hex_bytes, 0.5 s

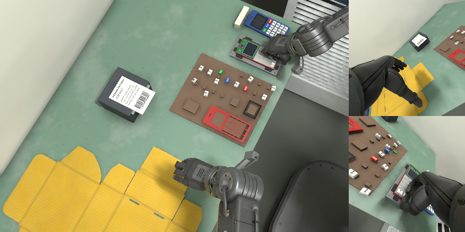R 193 1185 540, 7 100 -6, -84 9 53, 5, tips 14 27 91, 15 52 92, 5 37 62, -8 34 54, -18 34 48. L -30 999 168, 0 100 0, 88 0 -48, 81, tips 13 10 103, 18 -89 104, 3 -90 105, -11 -90 102, -24 -88 86. Camera 2010, -9 95 30, 100 9 0

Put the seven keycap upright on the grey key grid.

6EF76D78A9897D176BF098008008008008008008008008008017FE817800800800800800800800800800000800800800800800800800800800800800800800800800
